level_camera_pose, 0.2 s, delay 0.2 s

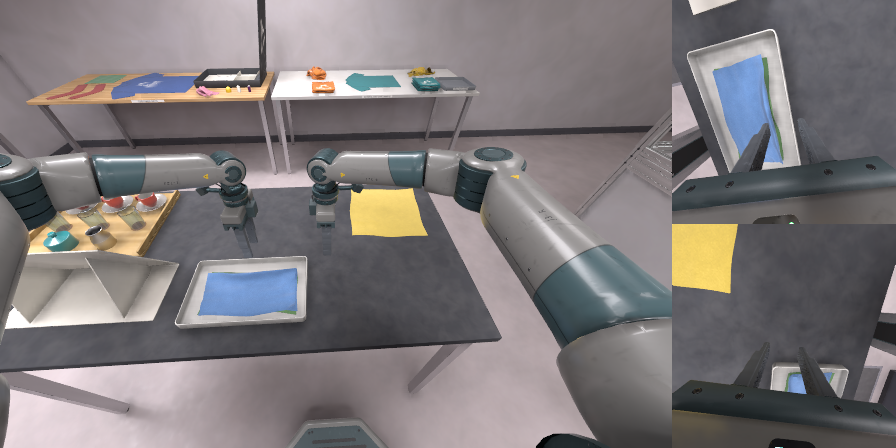R -26 585 485, 0 99 -11, 1 -11 -99, 52. L -259 585 476, 0 99 -11, -1 11 99, 52. Base. Camera 687, 0 72 70, 100 0 0
R493646371500599489501489401052 L435646369500599489499511599052 B500500500

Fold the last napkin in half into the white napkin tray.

R520648378500600500499500400052 L462648377500600500501500600052
